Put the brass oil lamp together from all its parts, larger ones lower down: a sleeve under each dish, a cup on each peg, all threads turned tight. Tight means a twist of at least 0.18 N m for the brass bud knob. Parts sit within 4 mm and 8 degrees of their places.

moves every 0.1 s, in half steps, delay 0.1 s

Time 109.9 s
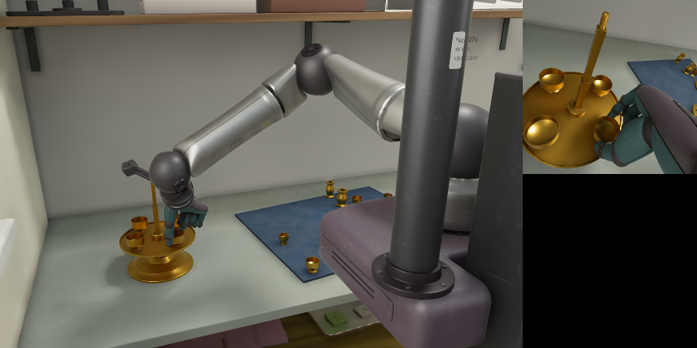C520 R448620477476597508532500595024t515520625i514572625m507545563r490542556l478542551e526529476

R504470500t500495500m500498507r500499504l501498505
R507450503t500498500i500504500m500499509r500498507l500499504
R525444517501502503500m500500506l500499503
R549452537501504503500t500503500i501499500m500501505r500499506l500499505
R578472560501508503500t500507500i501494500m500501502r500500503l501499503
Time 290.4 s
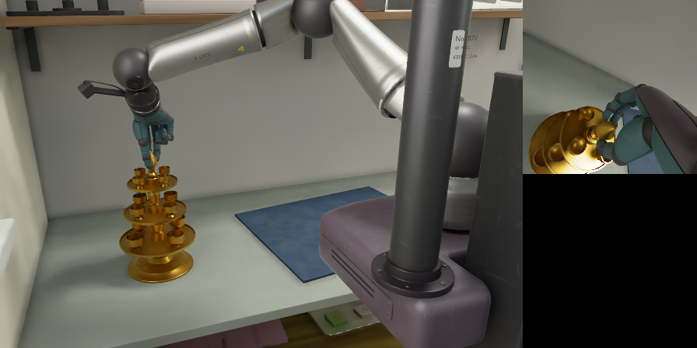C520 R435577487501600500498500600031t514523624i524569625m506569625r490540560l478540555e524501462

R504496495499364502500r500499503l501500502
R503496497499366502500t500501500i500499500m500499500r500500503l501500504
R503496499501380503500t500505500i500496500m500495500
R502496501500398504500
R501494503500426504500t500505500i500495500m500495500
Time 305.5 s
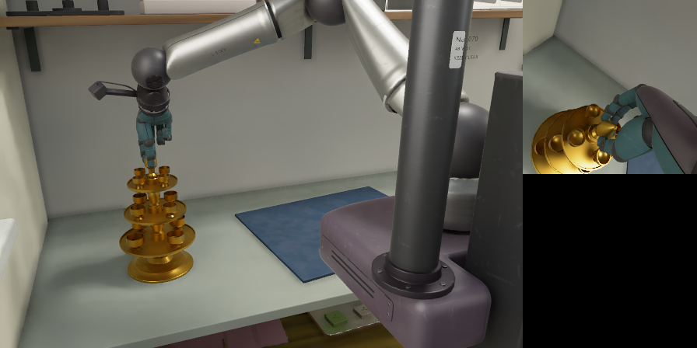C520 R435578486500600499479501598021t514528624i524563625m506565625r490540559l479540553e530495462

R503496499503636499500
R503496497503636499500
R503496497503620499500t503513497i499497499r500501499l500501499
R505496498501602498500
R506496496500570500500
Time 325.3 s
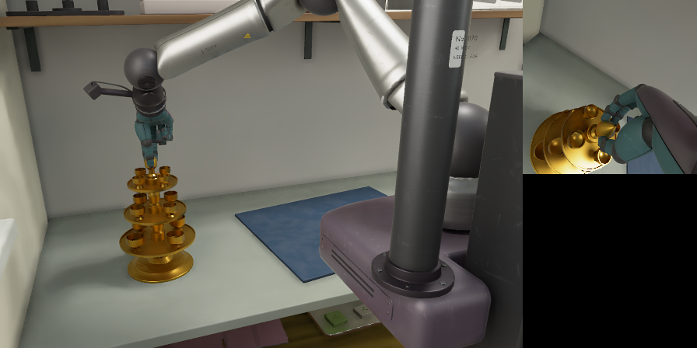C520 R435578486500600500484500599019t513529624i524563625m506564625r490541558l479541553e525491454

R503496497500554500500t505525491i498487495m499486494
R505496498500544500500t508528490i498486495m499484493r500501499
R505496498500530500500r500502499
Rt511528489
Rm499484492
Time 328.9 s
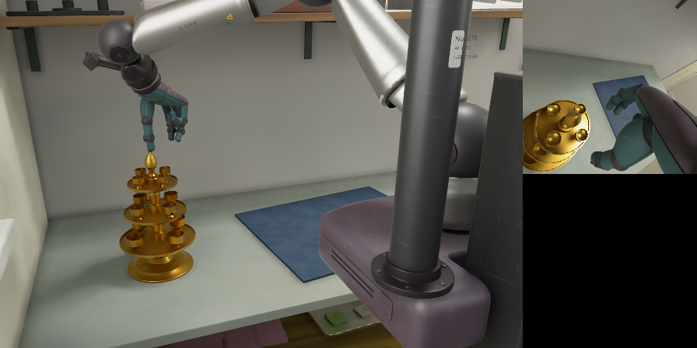C520 R447565478500600500542500591067t515506625i524588625m506588625r490540566l479538558e523486447

R586492443l500501501
R558494462
hold
hold
hold
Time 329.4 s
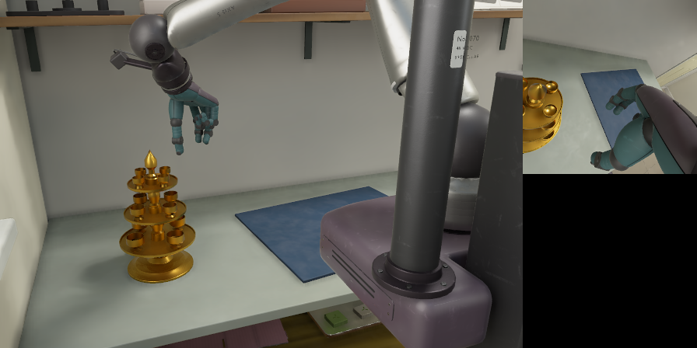C520 R462563469500600501542500591067t515505625i524588625m506588625r490540566l478539559e534476442

hold
hold
hold
hold
R503500499
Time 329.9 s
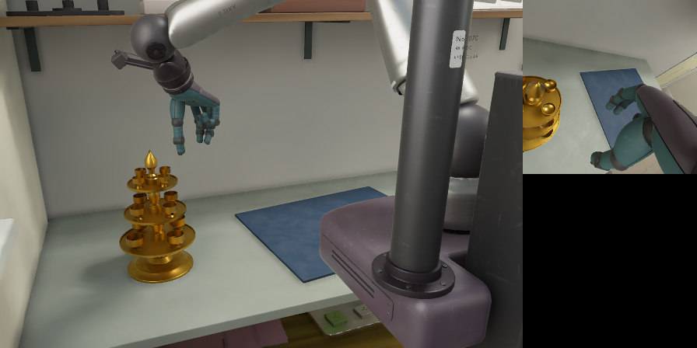C520 R462563468500600500542500591067t515506625i524588625m506588625r490540566l478539559e534476442

hold
hold
hold
hold
hold
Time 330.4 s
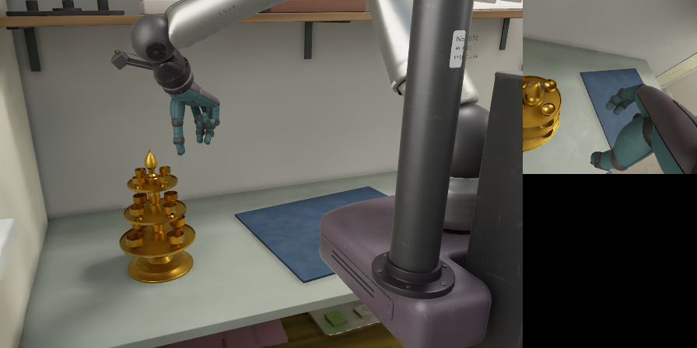C520 R462563468500600500542500591067t515506625i524588625m506588625r490540566l478539559e534476442

done
